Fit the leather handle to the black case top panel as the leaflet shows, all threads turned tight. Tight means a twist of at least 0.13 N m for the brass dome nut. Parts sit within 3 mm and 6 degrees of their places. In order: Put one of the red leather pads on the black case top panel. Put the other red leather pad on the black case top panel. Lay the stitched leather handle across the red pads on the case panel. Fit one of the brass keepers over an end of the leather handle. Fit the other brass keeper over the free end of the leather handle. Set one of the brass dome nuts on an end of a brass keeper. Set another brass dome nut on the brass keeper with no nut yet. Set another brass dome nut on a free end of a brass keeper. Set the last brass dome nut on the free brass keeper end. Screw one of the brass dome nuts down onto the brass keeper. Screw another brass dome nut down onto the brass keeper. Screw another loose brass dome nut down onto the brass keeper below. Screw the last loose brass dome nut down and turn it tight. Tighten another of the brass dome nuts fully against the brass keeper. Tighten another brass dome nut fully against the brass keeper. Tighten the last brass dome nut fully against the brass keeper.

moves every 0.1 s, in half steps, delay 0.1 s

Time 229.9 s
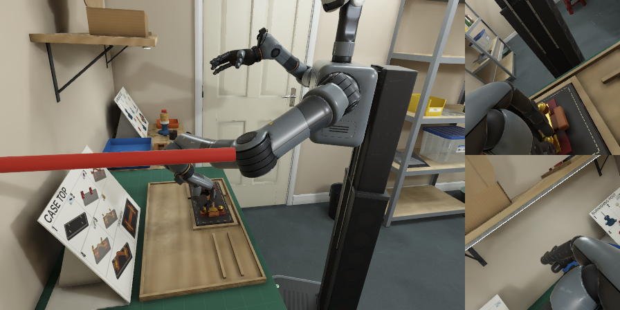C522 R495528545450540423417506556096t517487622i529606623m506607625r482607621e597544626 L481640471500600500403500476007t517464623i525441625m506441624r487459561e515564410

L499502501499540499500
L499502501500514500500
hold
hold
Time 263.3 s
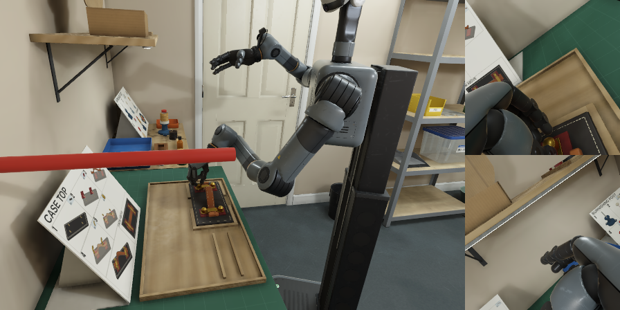C522 R495528545451540423417506556096t517487622i529606623m506607625r482607621e597544626 L472639514500600500590500544014t517468624i525438625m506438625r487460567e538599446

L501508499500504500500t500495500i499506500m500505500
L501512499500512500500m500505500
L501510499500532500500t500495500i500505500m500506500
L503508497501554499500t500496499i500503499m500501499
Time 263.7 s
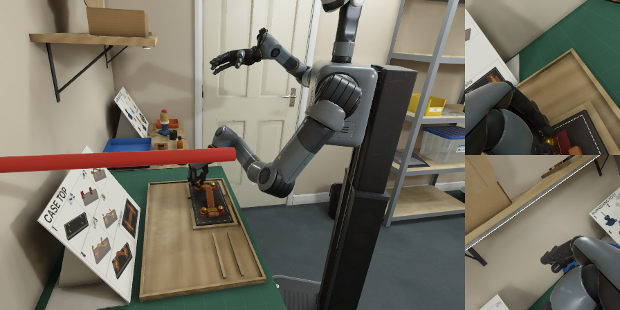C522 R495528545451540423417506556096t517487622i529606623m506607625r482607621e597544626 L472640514499600500594501533008t517466624i524442626m506442625r487460567e538599442

L503508497500580497500t500492497i500505498m500503498r500500498e487482414
L501510496500600497500r500500497e476466399
L501510496500608497500r500500497e471454402
L500510494500608497500r500500498e461442415
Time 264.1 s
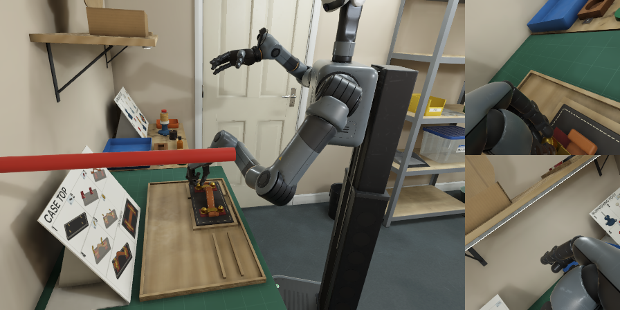C522 R495528545450540423417506556096t517487622i529606623m506607625r482607621e597544626 L472640514500600499594500465007t517466624i524442625m506442625r487460564e534593423

L500510494500610497500e449426431
L500510492500608497500t501493498r500499498e436412451
L498510493500600497500
L497510492500590497500
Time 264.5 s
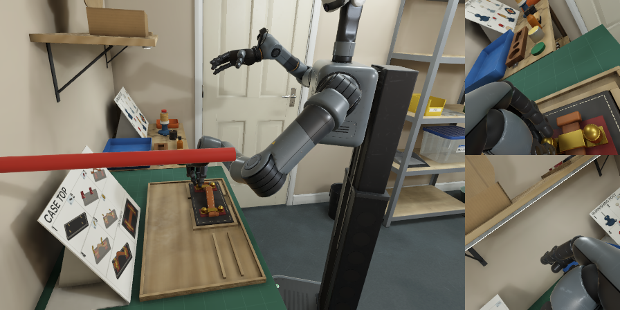C522 R495528545450540423417506556096t517487622i529606623m506607625r482607621e597544626 L472640514499600500540500408008t517466623i524442625m506442625r487459562e520575413

L495510490498586496500
L494510492498584496500e456460541
L494510492499588499500e468490558
L494508495500596497500
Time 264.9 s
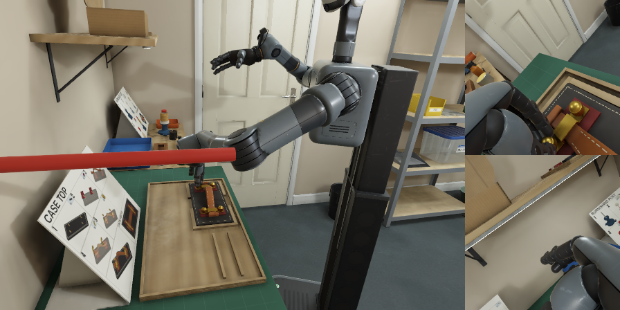C522 R496528546450540423417506556096t517487622i529606623m506607625r482607621e597544626 L472640514499600500476499403007t518465623i525441625m506441625r487459562e510565421

L494508495500602497500
L493508496499606499500
L494506497499610499500
L494506497499610499500t499495499i499507498
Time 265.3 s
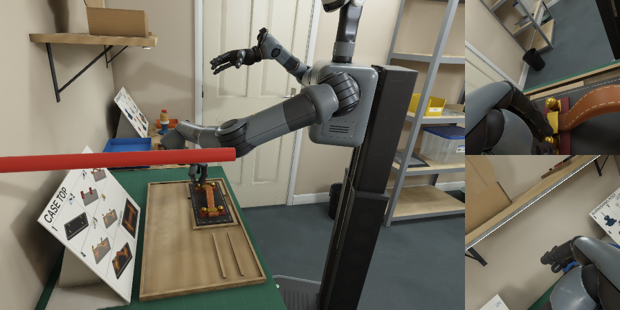C522 R496528545450540423417506556096t517487622i529606623m506607625r482607621e597544626 L472640514500600501414500450007t518464623i525440625m506441625r487459562e505564444

L494506497497596500500
L494504497497576500500e509482596
L494504497499548501500
L494504497499520501500
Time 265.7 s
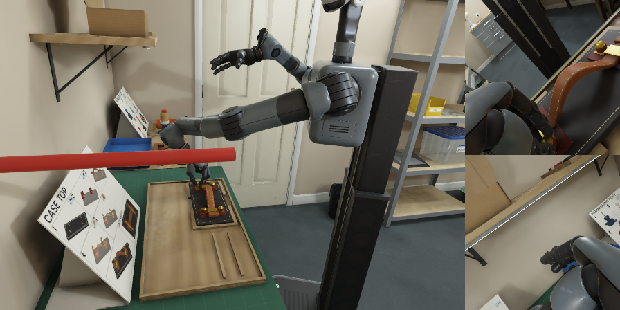C522 R496528546450540423417506556096t517487622i529606623m506607625r482607621e597544626 L472641514501600500400501504007t517464623i525441625m506441625r487459562e506561464

Lt500494498m500506497
Lt501493498i499507498r500500499
hold
L496502499499498501500t501497499i500503499m500503499
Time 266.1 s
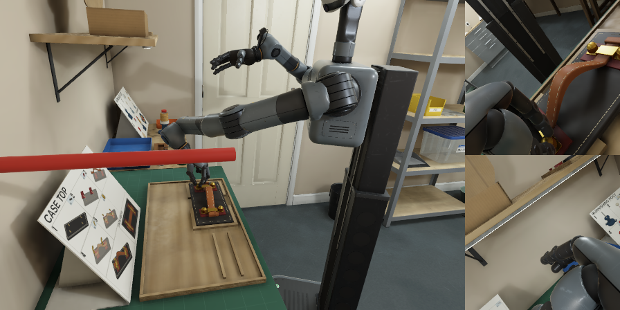C522 R495528545450540423417506556096t517487622i529606623m506607625r482607621e597544626 L472641514501600500400501506007t517464623i525441625m506440625r487459561e506561465

L499496499499494501500t500501500i500499500m500500501r500500501
L499496499500478500500m500499500r500500501
L499500499501456501500t500502500i500498500m500498500
L501504499500428503500t500503500i500498500m500498499
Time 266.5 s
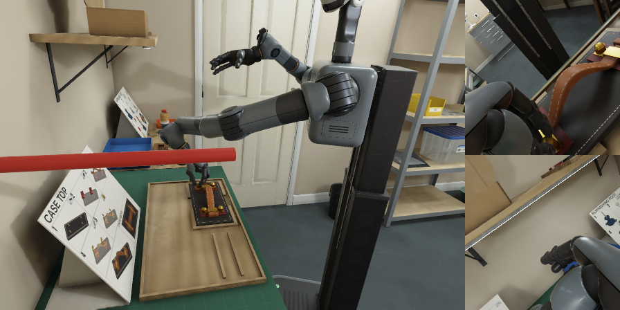C522 R495528545451540423417506556096t517487622i529606623m506607625r482607621e597544626 L471640514500600499401500488010t517465623i525440625m506439625r487459562e505562458

L501502499501404501500i500498500m500498500e496512390
L501502499501394501500i500498500m500498500
L501502499501392501500m500499500
L503502497501394501500
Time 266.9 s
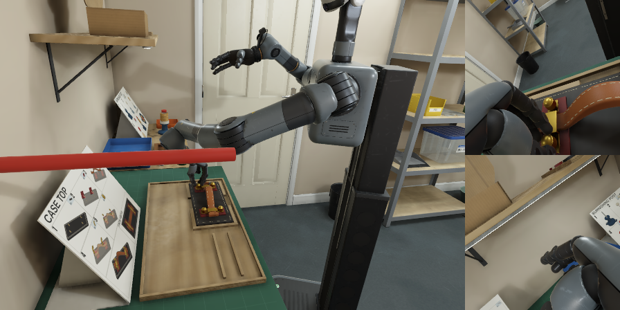C522 R495528545451540423417506556096t517487622i529606623m506607625r482607621e597544626 L471640513499600498437498422015t517467623i525437626m506436625r487459562e507565433

L501502499501398501500m500501500e526498404
L501502499501404501500i500501499
L503502500501412501500i500502499
L501502501503418503500
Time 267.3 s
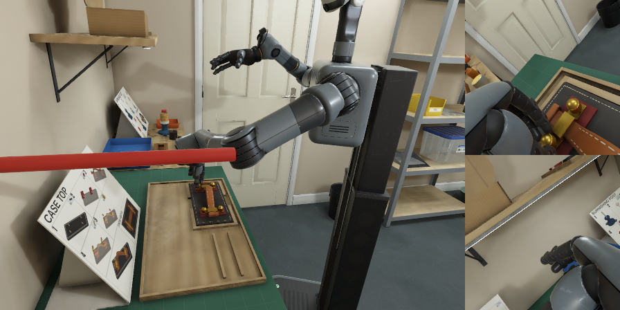C522 R495528545451540423417506556096t517487622i529606623m506607625r482607621e597544626 L472640513501600498505498400015t517468623i525436625m506437625r487459562e512564416

L503502503503420503500
L503500503500414503500i500502500
L503500503500404503500
L500500503499394504500
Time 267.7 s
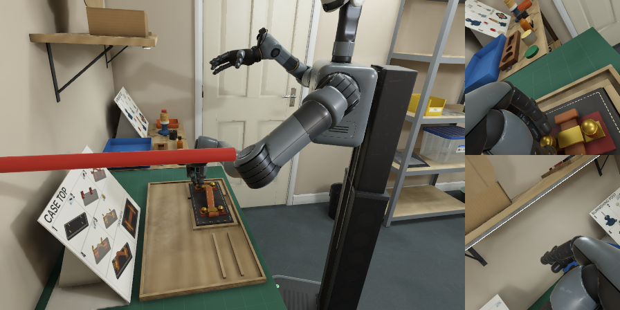C522 R495528545451540423417506556096t517487622i529606623m506607625r482607621e597544626 L472640514501600500565499424014t517468623i525437625m506437625r487459562e523578413

L500500503499388504500
L499500501499388504500i500501500
L499500501497388503500
L500500503497394503500e521540604
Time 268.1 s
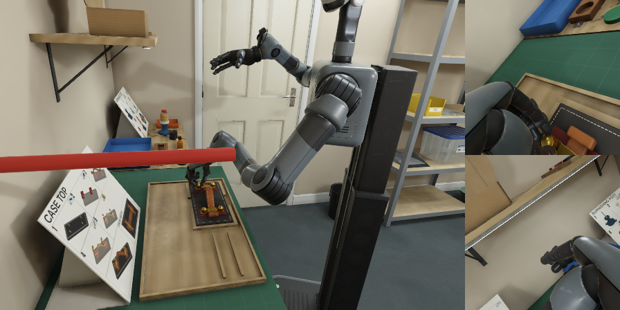C522 R495528545451540423417506556096t517487622i529606624m506607625r482607621e597544626 L472640514501600501600499499014t517468623i525438625m506437625r487459562e534595430

L502500504497416503500
L500498503496440502500
L501500501496468502500i500499500
L501500499i500498500r500500501
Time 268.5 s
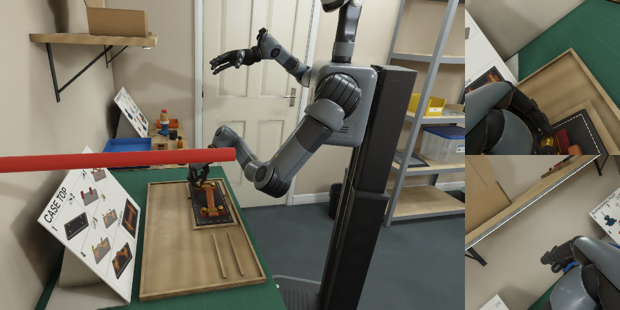C522 R495528546450540423417506556096t517487622i529606623m506607625r482607621e597544626 L472640514500600500590500544013t517468623i525438625m506437625r487459562e536598444

hold
hold
L500504500500506500500t500497500i499506499m500505499r500501504
L500506500500514500500t500496500m500507499r500501504
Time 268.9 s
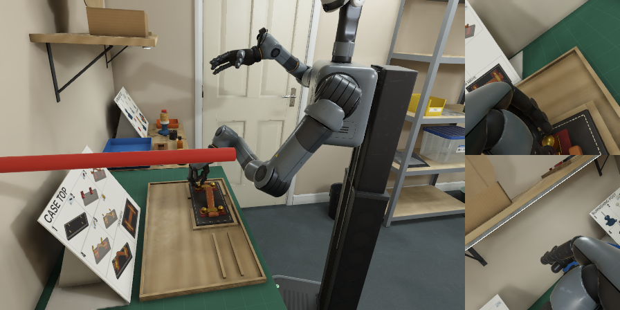C522 R495528545451540423417506556096t517487622i529606623m506607625r482607621e597544626 L472641514500600499590501543013t517467623i525438625m506438625r487459563e536598444

L499506499501532499500i500502499
L500506497500554497500i500502499m500501499
L503506497500580497500t501493498i500503499m500501499r500500499e484476417
L501506499500600497500r500500497
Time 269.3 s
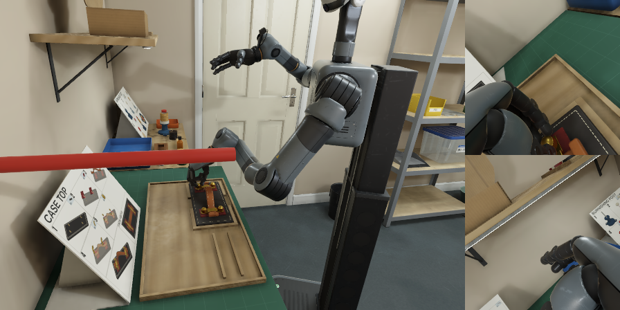C522 R495528545451540423417506556096t517487622i529606623m506607625r482607621e597544626 L472641514500600499600500505010t517466624i525439624m506441624r487460566e534595432

L500506497501610499500e472448403
L500506497501610499500m500502499r500500497
L500506497500610497500
L498508496501610496500e433404460
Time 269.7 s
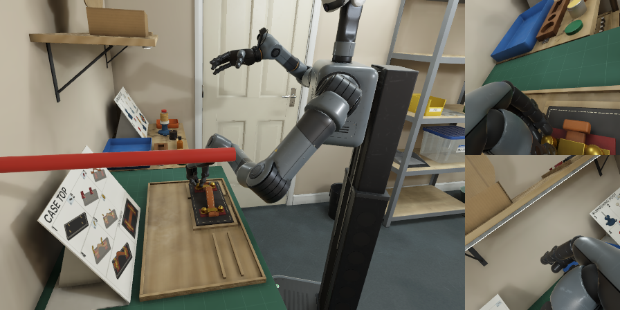C522 R495528545450540423417506556096t517487622i529606623m506607625r482607621e597544626 L472641514499600499571499429009t517466623i525439625m506441624r487460563e525582415

L498506496501598496500
L498506493500586497500
L497506494500580497500
L497506494500578497500
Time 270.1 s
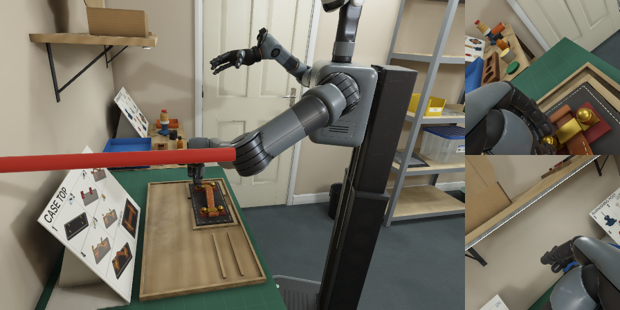C522 R495528545450540423417506556096t517487622i529606623m506607625r482607621e597544626 L472641514500600499509499400009t517465623i525439625m506441624r487460562e512563416

L497506497500582497500
L497506497500592497500
L497504497500600497500
L497504497500604497500t499496499i500506499r500499500
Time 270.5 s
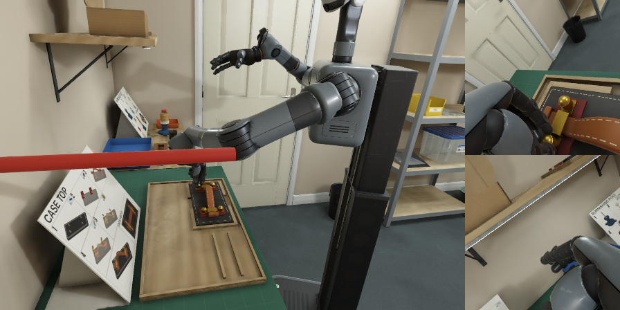C522 R495528545450540423417506556096t517487622i529606623m506607625r482607621e597544626 L471641514499600500445499417009t517465623i525438625m506441624r487460562e506562430

L499504499499608499500
L499502499499612499500
L496502499499602499500
L496502499499582499500
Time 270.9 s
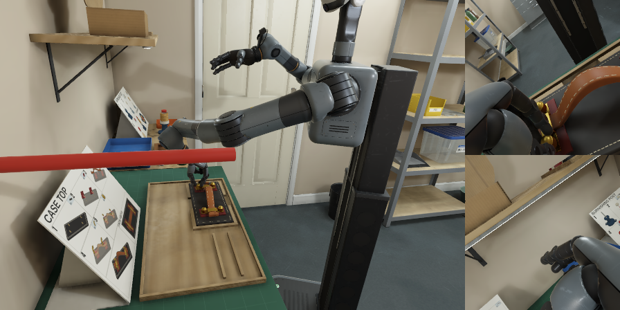C522 R495528545450540423417506556096t517487622i529606624m506607625r482607621e597544626 L472641514500600501402500481009t516465623i525439625m506440624r487459562e505562456

L497502497497556500500e512488566
L497502497499526501500
hold
hold
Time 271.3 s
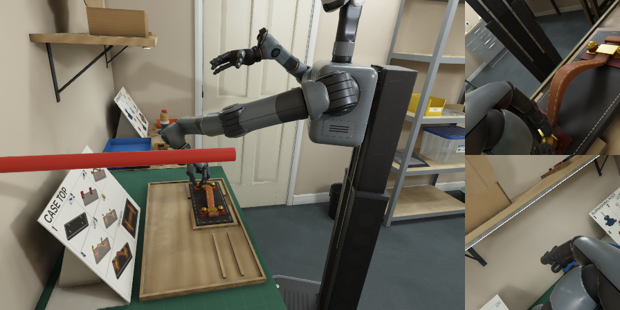C522 R495528545450540423417506556096t517487622i529606623m506607625r482607621e597544626 L472641514500600500400500506009t516465623i525439625m506440624r487459562e506560464

L497502497
L497500497t501498499i500502499m500501499
L499494499499494501500t500499500i500501500m500501500
L499494499499480501500t500501500i500499500m500499500
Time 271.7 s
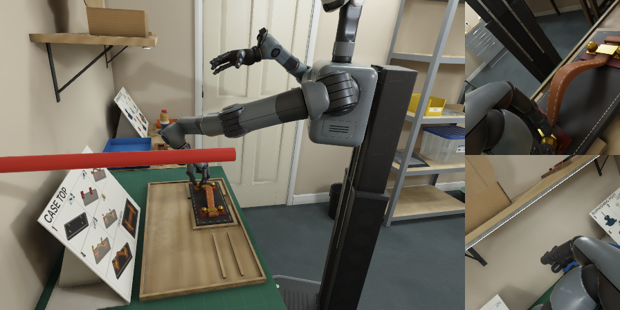C522 R495528546451540423417506556096t517487622i529606623m506607625r482607621e597544626 L472640514500600500400500505009t516465623i525440625m506440625r487459562e506560463

L500498497500460500500t500502500i500498500m500498500
L500502497500434500500t500503500i500498500e490506428
L501502499501408501500
L503502497501394501500i500499500r500500501
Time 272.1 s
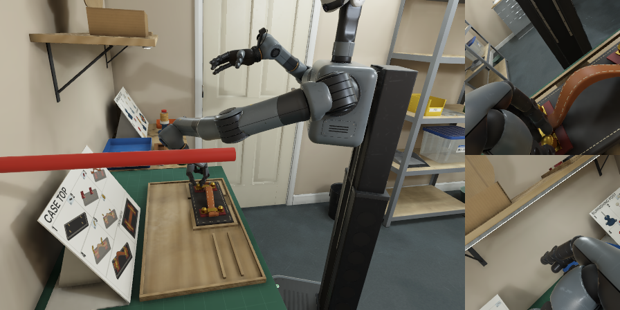C522 R495528546451540423417506556096t517487622i529606623m506607625r482607621e597544626 L471640514499600499409499458013t516467623i525437625m506438625r487459562e504561448

L503502497501388501500i500499500e514506374
L501500499501392501500
L501502499501400501500m500501500
L503502500501408501500e520484423
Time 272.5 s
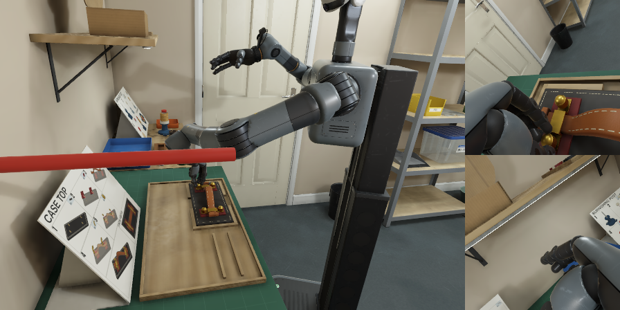C522 R495528545451540423417506556096t517487622i529606623m506607625r482607621e597544626 L471640513500600498468498405014t516467623i525436625m506438625r487459563e508562424

L501502499501416501500
L503502500503424503500
L504502501503426503500i500501499e538542465
L504500501501422501500
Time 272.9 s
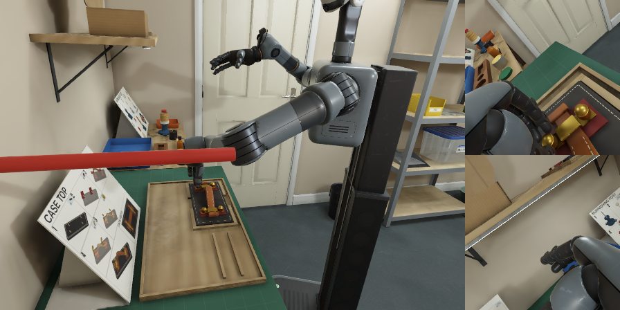C522 R495528545451540423417506556096t517487622i529606623m506607625r482607621e597544626 L472640513500600499528499404014t516467623i525436625m506438625r487459563e513563413

L503500503501410501500i500501500
L502500504500396503500i500501500
L502500504499388504500
L500500503499388504500
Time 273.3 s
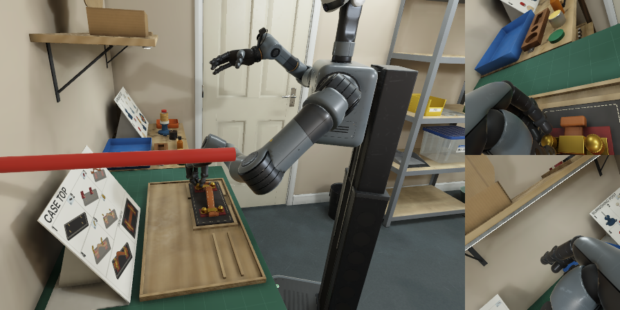C522 R495528545451540423417506556096t517487622i529606623m506607625r482607621e597544626 L472640514501600500586499449013t516467623i525437625m506438625r487459563e525583417

L499500504499386504500e532566587
L499498504497388503500
L500498503497406503500r500501501
L501498501497426503500i500501500r500501502
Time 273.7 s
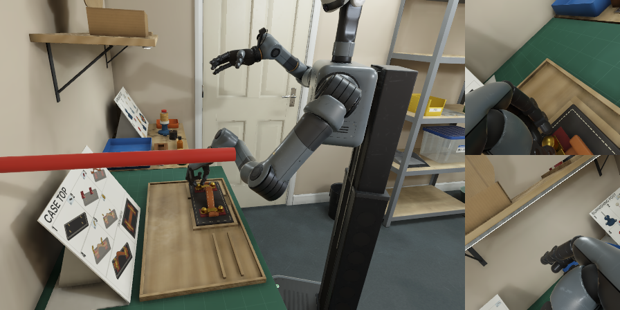C522 R495528545451540423417506556096t517487622i529606623m506607625r482607621e597544626 L472640514501600501597499526013t516467623i525437625m506439625r487459563e532595436

L501500501496456502500r500501503
L501500501497484500500t501501501
hold
hold
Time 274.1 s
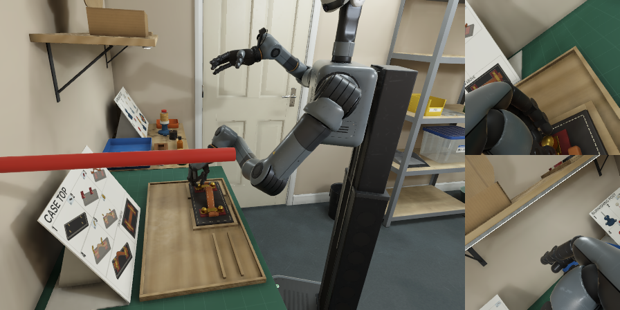C522 R495528545450540423417506556096t517487622i529606623m506607625r482607621e597544626 L472640514500600500590500545014t517468624i525438625m506439625r487460566e533596443

L500504500500506500500t500498500i500502500m500502500
L500506500500514500500t500494500i500505500m500505500
L501506499500532500500t500494500m500505500e490490464
L501504499500554500500t500497499i500501499m500501499
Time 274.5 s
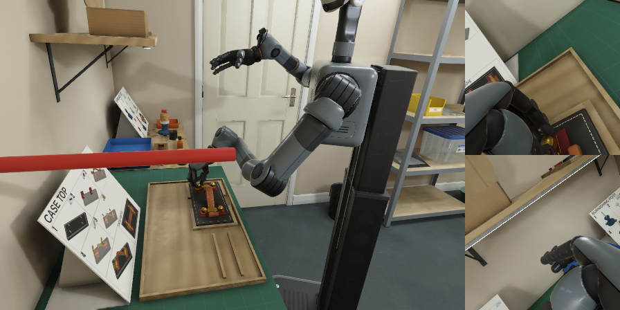C522 R495528546451540423417506556096t517487622i529606623m506607625r482607621e597544626 L472641514500600500594500533010t517466625i525440625m506441625r487460566e532595439

L500506497500582497500t501493497i500503498m500502498r500499499
L500508497500602497500r500499498e479458405
L500506497501610499500r500500497e471442405
L501506496500612497500t500493498r500500497
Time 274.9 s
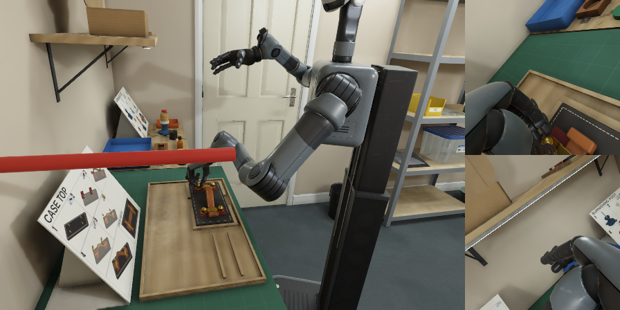C522 R495528545451540423417506556096t517487622i529606624m506607625r482607621e597544626 L472641514499600499593500463009t517466623i525440624m506441624r487459564e527586420

L498506496500610497500
L498506496501608496500
L498506496501596496500
L497506494501580496500
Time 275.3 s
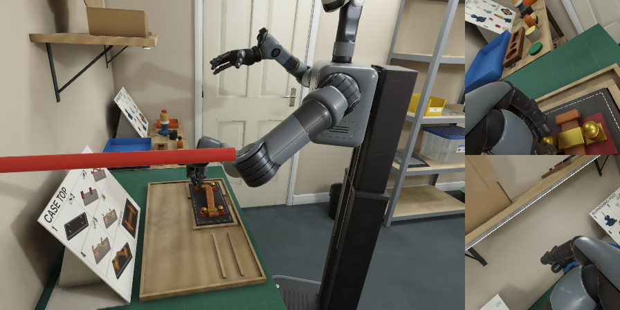C522 R495528545450540423417506556096t517487622i529606623m506607625r482607621e597544626 L472641514500600499539499408009t517466623i525439624m506441624r487459562e515568413

L497506494500572497500
L496504496500570497500
L496504496500574497500
L497504497500582497500
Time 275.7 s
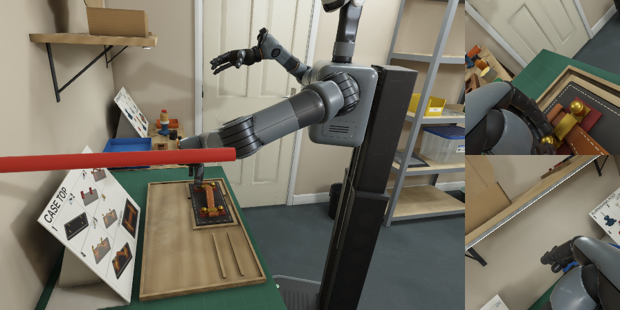C522 R496528546450540423417506556096t517487622i529606623m506607625r482607621e597544626 L472641514500600499485499401009t517465623i525439624m506441624r487459562e507558420

L496504499501590499500
L497504500500600497500
L497502500499608499500e483502618
L497502500499612499500t499496499i500506499
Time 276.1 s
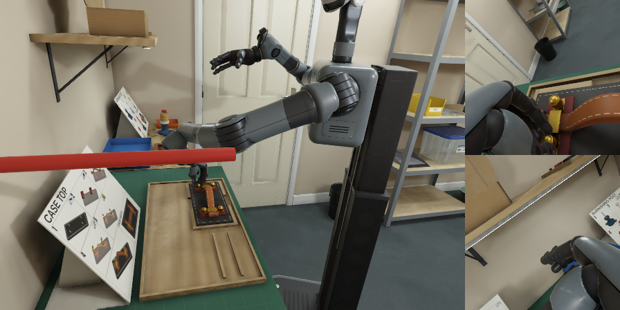C522 R495528545450540423417506556096t517487622i529606623m506607625r482607621e597544626 L471641514499600500422500437009t517464623i525438625m506440624r487459562e504560440

L497502500499610499500
L497500500499592499500
L497500500499568499500
L499502499497538500500
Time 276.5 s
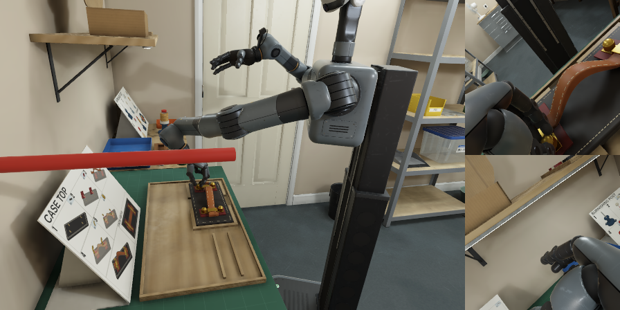C522 R495528546450540423417506556096t517487622i529606623m506607625r482607621e597544626 L472641514501600501400501501008t516464623i525439625m506440624r487459562e506560463

hold
L497502497t501496499
hold
Lt501497499i500503499
L499496499500496500500t500499500i500501500m500501500
